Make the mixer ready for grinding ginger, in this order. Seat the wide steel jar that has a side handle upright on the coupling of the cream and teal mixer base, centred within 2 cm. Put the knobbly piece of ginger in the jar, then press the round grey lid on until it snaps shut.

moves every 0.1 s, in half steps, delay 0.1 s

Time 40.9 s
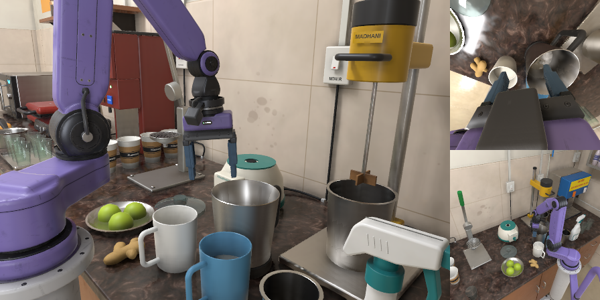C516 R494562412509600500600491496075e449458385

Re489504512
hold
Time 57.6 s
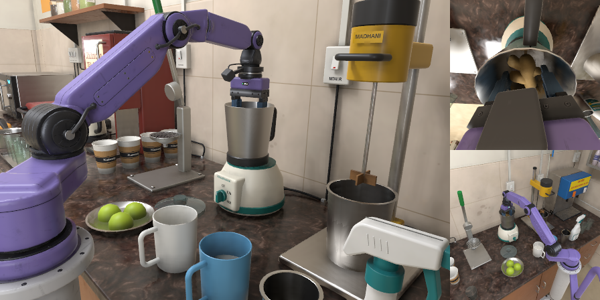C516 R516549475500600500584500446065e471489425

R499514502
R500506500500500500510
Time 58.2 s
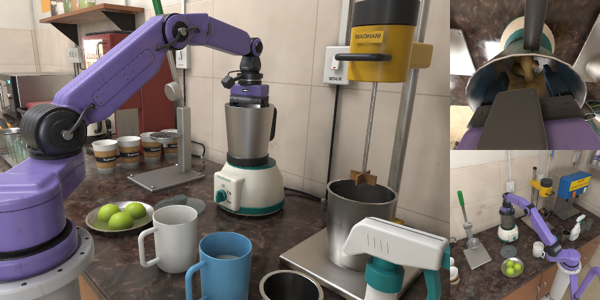C516 R516552475500600500584500446075e471490425

hold
hold
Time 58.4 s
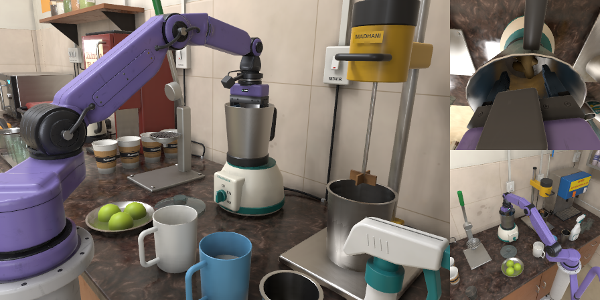C516 R516552475500600500584500446071e471490425

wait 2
R500472500
R500440500500500500495
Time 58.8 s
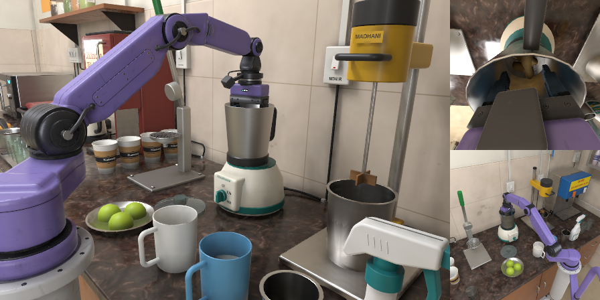C516 R516551475500600500584500446071e471490425

R500414500
R496404498500500500493
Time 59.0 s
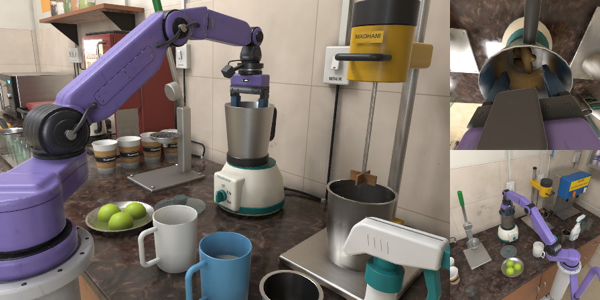C516 R516543475500600500584500446071e471488425

R471416491
R439438486
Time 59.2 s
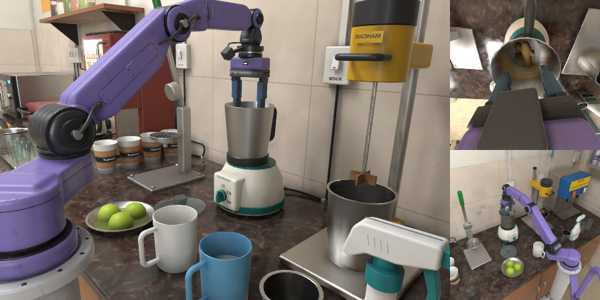C516 R516533475500600501584500446064e472486424

R413466482e422454473
R400490475
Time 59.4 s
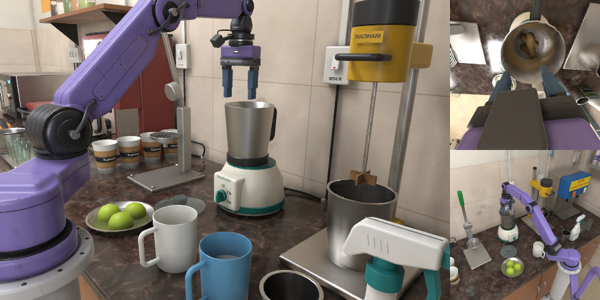C516 R507527473500600501584500446064e467481422

R396510475
R402528476
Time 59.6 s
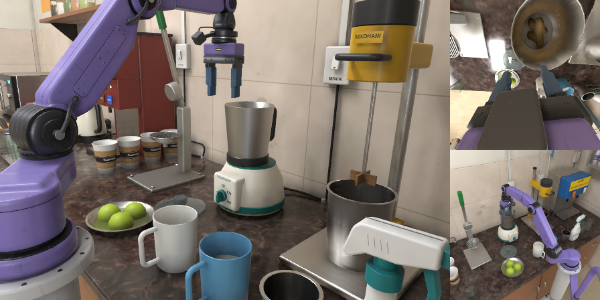C516 R496527470500600501584500446064e457476418

R414554480
R432576483
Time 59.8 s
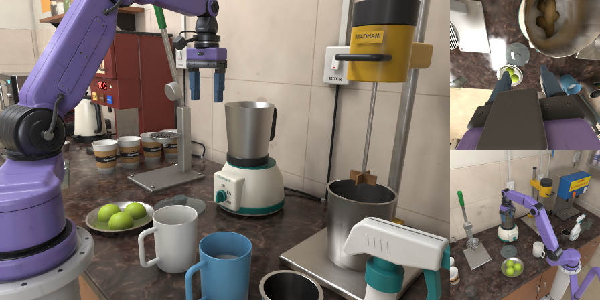C516 R485531468500600501584500446064e448472413

R453590487
R466600491
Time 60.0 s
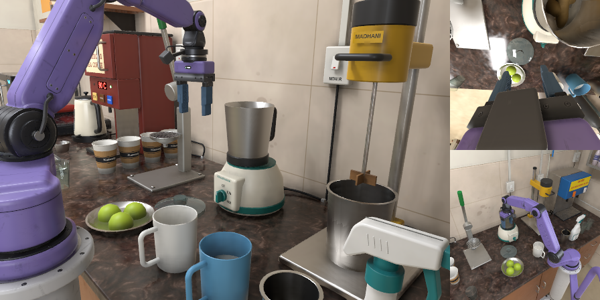C516 R479540466500600501584500446064e443470411

R476606494
R479606496
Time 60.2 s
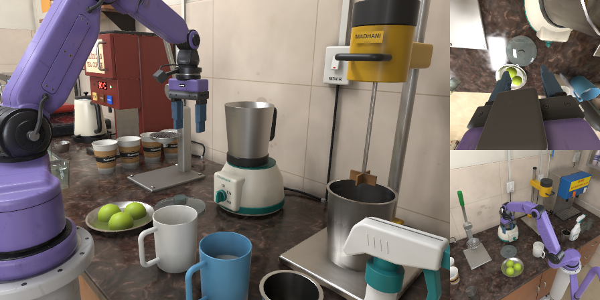C516 R476552465500600500584500446064e441471412

R482606495
R482604495e506538528
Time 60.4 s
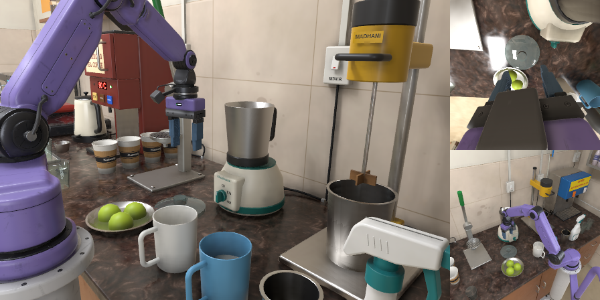C516 R474563465500600500584500446064e442473414

R484592496
R486580497
